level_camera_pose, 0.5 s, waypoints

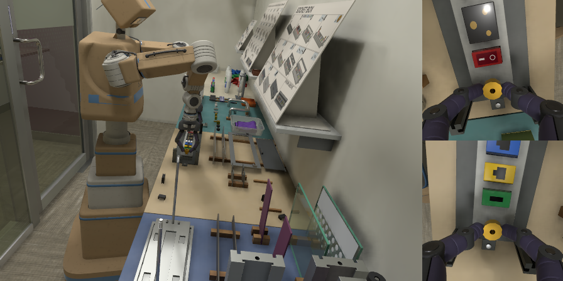R -41 574 1174, 0 100 0, 100 0 6, 18, tips 0 -18 145, 0 17 146. L -35 574 1458, 0 100 0, -99 0 15, 18, tips 0 18 146, 0 -17 146. Base. Camera 627, 5 40 91, 99 -12 0
R490644544500600500600500506018t500500500i500500500 L491644614500600500401500515018t500500500i500500500 B500500500

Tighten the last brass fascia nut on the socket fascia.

R490644543500600500570500428002t500513495i500483493 L491644614500600500446500584003t500492496i500514494
